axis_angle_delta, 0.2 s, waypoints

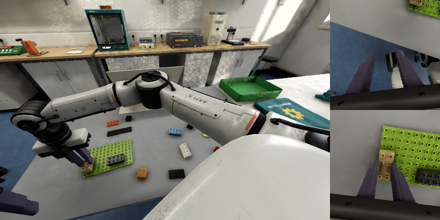R 491 73 40, 0 0 -100, -37 -93 0, 25. L 361 189 153, 0 0 -100, 0 -100 0, 45. Base. Head -39 41. Camera 135 -53 491, 59 -47 -66, -63 -78 0

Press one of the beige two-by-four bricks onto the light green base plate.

right position: 0.0 0.0 -2.3; gripper: 0.0
left position: 0.0 0.0 -0.1; rotation: -0.20 0.94 0.27 0.3
base: 0.0 0.0 0.0
